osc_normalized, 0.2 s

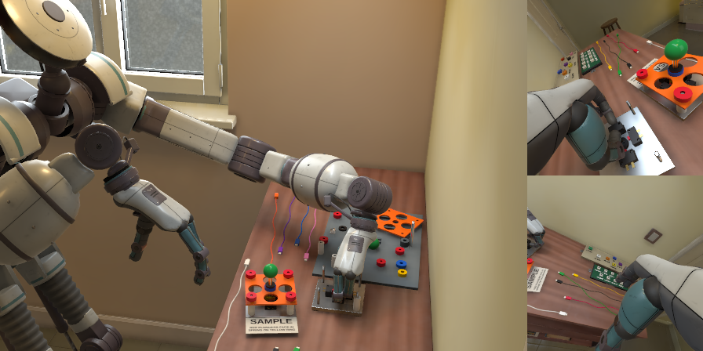R 618 -331 319, 0 0 -100, 100 0 0, 119, tips 21 -14 152, 30 130 154, 6 130 155. L 837 82 33, -10 1 -99, -18 98 3, 6, tips 25 -38 134, 27 -73 136, 9 -56 78. Base. Camera 1216 -1279 1059, -35 82 -45, 92 40 1

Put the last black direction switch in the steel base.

[0.000, 0.000, 0.000, 0.000, 0.000, 0.000, -1.00, 0.000, 0.000, 0.000, 0.000, 0.000, 0.000, 0.000, 0.000, 0.000, 0.000, 0.003, -0.016, 0.000, 0.000, 0.000, 1.00, 0.000, 0.000, 0.000, 0.000, 0.000, 0.000, 0.000, 0.000, 0.000, 0.000, 0.000, 0.000]
